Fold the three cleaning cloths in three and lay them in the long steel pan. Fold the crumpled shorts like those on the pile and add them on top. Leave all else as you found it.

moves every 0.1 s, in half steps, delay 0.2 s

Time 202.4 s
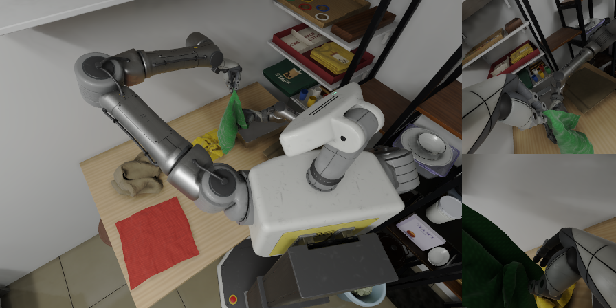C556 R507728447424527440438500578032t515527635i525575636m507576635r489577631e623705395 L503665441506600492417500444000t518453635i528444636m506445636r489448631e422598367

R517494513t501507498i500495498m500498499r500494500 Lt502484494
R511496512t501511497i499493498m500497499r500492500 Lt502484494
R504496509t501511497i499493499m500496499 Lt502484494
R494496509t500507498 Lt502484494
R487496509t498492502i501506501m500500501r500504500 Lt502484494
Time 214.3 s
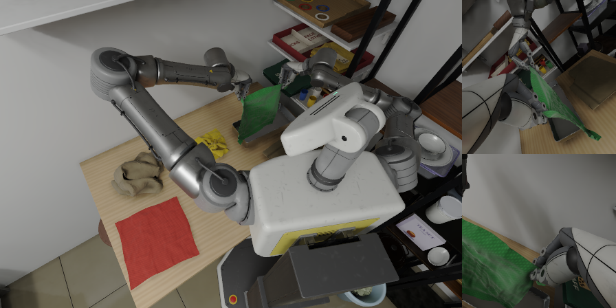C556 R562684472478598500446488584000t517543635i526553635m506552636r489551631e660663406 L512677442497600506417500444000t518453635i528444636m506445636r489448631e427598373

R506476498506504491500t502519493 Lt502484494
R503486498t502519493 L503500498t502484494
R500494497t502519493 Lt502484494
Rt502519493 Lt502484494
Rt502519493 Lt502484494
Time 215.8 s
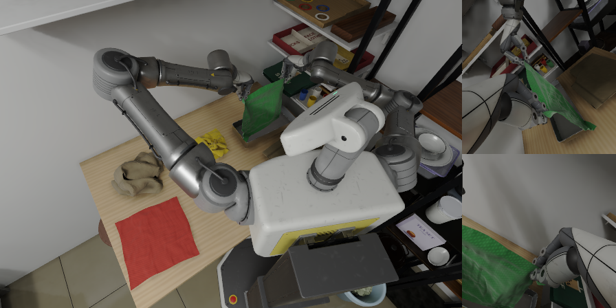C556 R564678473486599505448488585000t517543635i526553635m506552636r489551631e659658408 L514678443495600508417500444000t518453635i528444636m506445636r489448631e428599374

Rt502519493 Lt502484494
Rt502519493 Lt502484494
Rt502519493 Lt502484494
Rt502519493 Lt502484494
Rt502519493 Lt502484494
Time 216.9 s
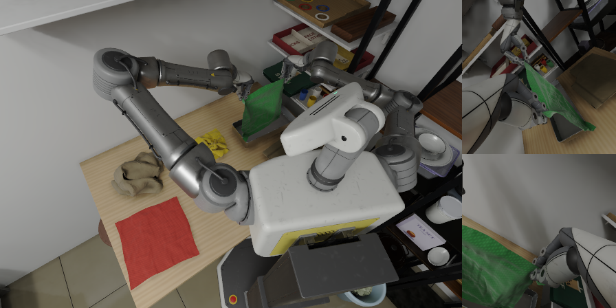C556 R564678473486599505448488585000t517543635i526553635m506552636r489551631e659658408 L514678443495600508417500444000t518453635i528444636m506445636r489448631e428599374

Rt502519493e473552500 Lt502484494
Rt502519493e459576498 Lt502484494
Rt502519493e449580498 Lt502484494
Rt502519493e442578495 Lt502484494
Rt502519493e450560497 Lt502484494
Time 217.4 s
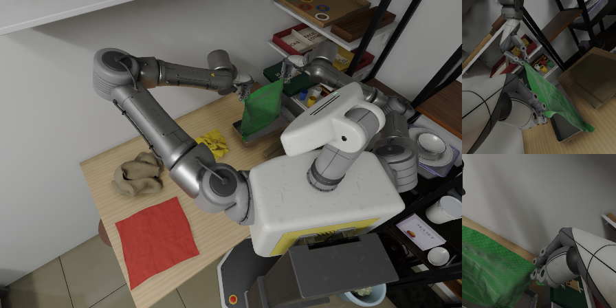C556 R563678473485599505448488585000t517543635i526553635m506552636r489551631e655667408 L514678443495600508417500444000t518453635i528444636m506445636r489448631e428599374

R500498497t502519493 Lt502484494
Rt502519493 Lt502484494
Rt502519493 L500498497t502484494
Rt502519493 Lt502484494
Rt502519493 Lt502484494
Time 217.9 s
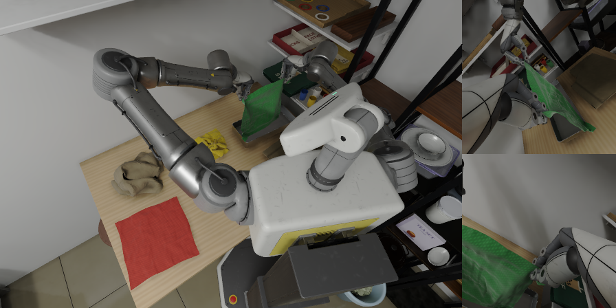C556 R563678473485599505448488585000t517543635i526553635m506552636r489551631e647679407 L514678443495600508417500444000t518453635i528444636m506445636r489448631e428599374

R503498500t502519493 L502500499t502484494
R509498508500500497500t502519493 L507500510t502484494
R517498520t502519493 L515498524t502484494
R528498531501502494500t502519493 L523500538t502484494
R537500540500502493500t502519493 L527500547t502484494
R539502543498502491500t502519493 L528502551498502501500t502484494
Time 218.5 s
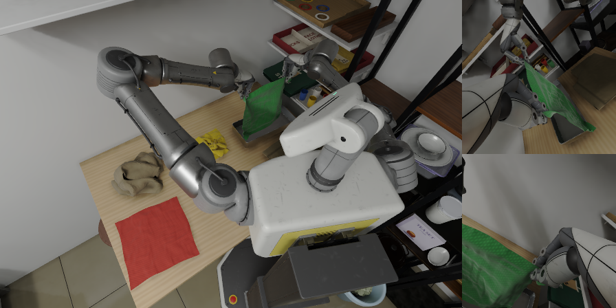C556 R566678476487599505448489585000t517543635i526553635m506552636r489551631e647677407 L515678446495600508417500444000t518453635i528444636m506445636r489448631e430600377

R537502540500500490500t502519493 L527504550t502484494e548506542
R532502533501500492500t502519493 L525506544500500500500t502484494e544508537
R530504527501500494500t502519493 L520506537t502484494i495513495
R524506519501502494500t502519493 L514508529t502484494
R518506514t502519493 L510510520500500500500t502484494
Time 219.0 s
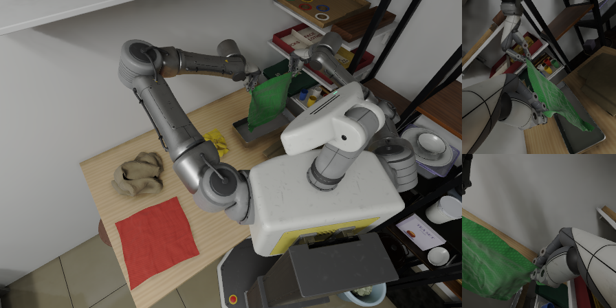C556 R575679487495600505448493585000t517543635i526553635m506552636r489551631e648672409 L523680460495600507417499445000t518453635i528444636m506445636r489448631e440601386

R510510507500500497500t502519493 L503512510t502484494
R504516502t502519493 L498518504t502484494
R502526496t502519493 L496528501t502484494
R503536490t502519493 L494538499t502484494
R504546489t502519493 L495546496t502484494
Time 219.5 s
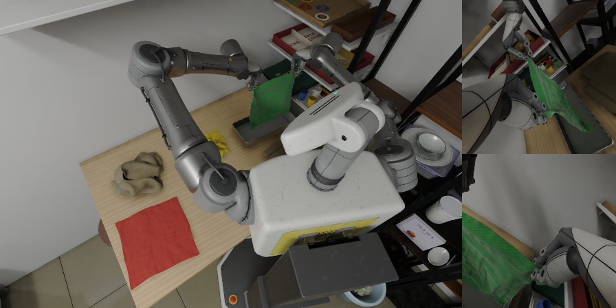C556 R579682490497600504448495585000t517543635i526553635m506552636r489551631e649672409 L525683464495600506417499445000t518453635i528444636m506445636r489448631e445604390

R504548489t502519493 L496548495t502484494e504530512
R504540489t502519493 L496542495t502484494e506524511
R504528489t502519493 L496530495t502484494e503522508
R502514493t502519493 L496516495t502484494e504512505
Rt502519493 Lt502484494
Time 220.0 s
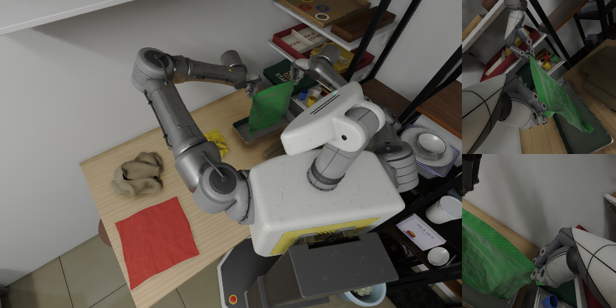C556 R580694488497600505448495586000t517543635i526553635m506552636r489551631e651678405 L525694465495600506417499445000t518453635i528444636m506445636r489448631e445610392

R499498496t502519493 Lt502484494
Rt502519493 Lt502484494
Rt502519493 Lt502484494
Rt502519493 Lt502484494
Rt502519493 Lt502484494
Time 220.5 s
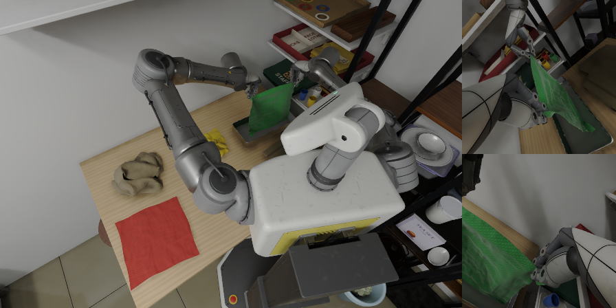C556 R580695487497600505448495586000t517543635i526553635m506552636r489551631e651679404 L525696465495600507417499445000t518453635i528444636m506445636r489448631e446611393

Rt502519493 Lt502484494
Rt502519493 Lt502484494
R499500496t502519493 L495502494t502484494
R497506492t502519493 L497506490t502484494
R496512488t502519493 L498512487t502484494
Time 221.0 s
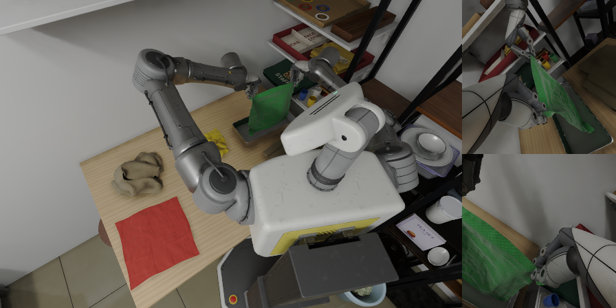C556 R580695487497600505448495586000t517543635i526553635m506552636r489551631e651679404 L525696465495600507417499445000t518453635i528444636m506445636r489448631e446611393

R495518486t502519493 L499518486500500497500t502484494
R493520488t502519493 L498522487t502484494
R494524492t502519493 L497524490t502484494
R493524498t502519493 L496524495t502484494
R492524506t502519493 L497526500t502484494
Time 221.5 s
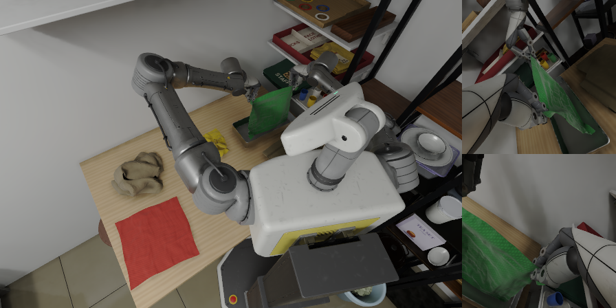C556 R579700485497600505448495586000t517543635i526553635m506552636r489551631e651682402 L525700463496600507417501445000t518453635i528444636m506445636r489448631e444614393

R491524514t502519493 L495524504t502484494
R487522517t502519493 L494524505t502484494
R486522518t502519493 L493522508t502484494
R487520517t502519493 L493520508t502484494
R487518517t502519493 L492520509t502484494
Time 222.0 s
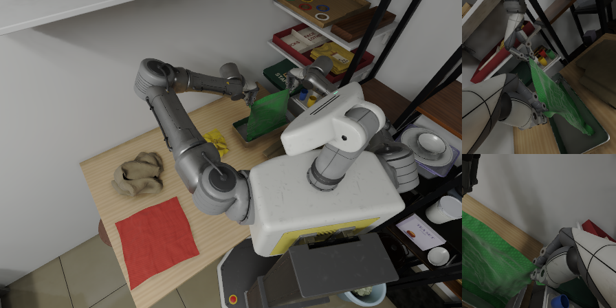C556 R577707489497600504448495585000t517543635i526553635m506552636r489551631e649684402 L524707464496600507417500445000t518453635i528444636m506445636r489448631e444619394

R486518518t502519493 L490520510t502484494e514508509
R485518521t502519493 L489518513t502484494e514510509
R484516522t502519493 L491516512t502484494e514510509
R484518519t502519493 L491518512t502484494
R487518517t502519493 L492518509t502484494
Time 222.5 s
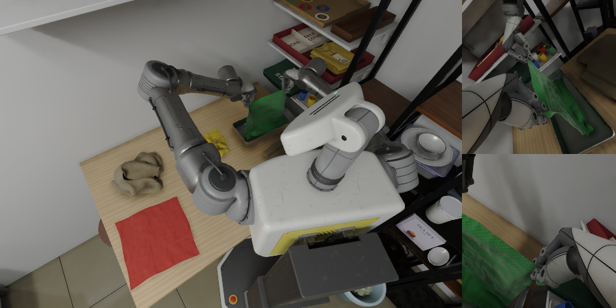C556 R573712494497600504448495585000t517543635i526553635m506552636r489551631e643685404 L522712468496600507417500445000t518453635i528444636m506445636r489448631e446622395

R491518514t502519493 L492520506t502484494
R491520512t502519493 L497522502t502484494
R493522508t502519493 L499522498t502484494
R495522504t502519493 L501524494t502484494
R497520500t502519493 L501522494t502484494
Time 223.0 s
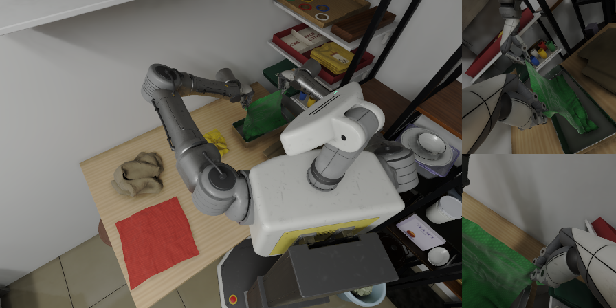C556 R571718499497600504448495585000t517543635i526553635m506552636r489551631e638686406 L520718471496600507417500445000t518453635i528444636m506445636r489448631e447625396

R497516500t502519493 L502518493t502484494
R499512498t502519493 L502512493t502484494
Rt502519493 L501504494t502484494
Rt502519493 Lt502484494
Rt502519493 Lt502484494
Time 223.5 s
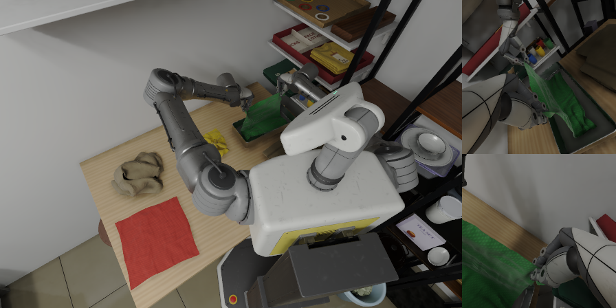C556 R570723500497600504448495585000t517543635i526553635m506552636r489551631e636688406 L520723470496600507417500445000t518453635i528444636m506445636r489448631e448630397

Rt502519493 Lt502484494
Rt502519493 Lt502484494
Rt502519493 Lt502484494
Rt502519493 Lt502484494
Rt502519493 Lt502484494
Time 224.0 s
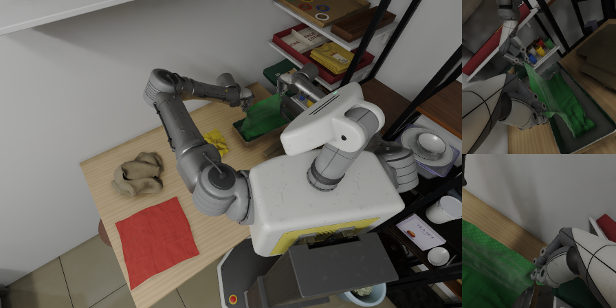C556 R570723500497600505448495585000t517543635i526553635m506552636r489551631e636688405 L520723470496600507417500445000t518453635i528444636m506445636r489448631e448630397

R500498497t502519493 Lt502484494
R502502496t502519493 L501502492t502484494
R504506492499500498500t502519493 L504508489t502484494
R506512488t502519493 L507514485t502484494
R507516485t502519493 L508518484500498500500t502484494
R508520484t502519493 L509520481t502484494
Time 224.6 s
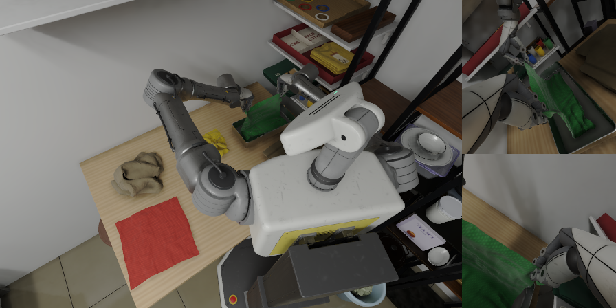C556 R570724499497600504448495586000t517543635i526553635m506552636r489551631e637688405 L521723470496600507417500445000t518453635i528444636m506445636r489448631e447631397

R509520481t502519493 L510520480501500502500t502484494
R509520481t502519493 L512522479t502484494
R510520480t502519493 L512522479t502484494
R511520482t502519493 L512522479t502484494
R510520480t502519493 L512520479t502484494
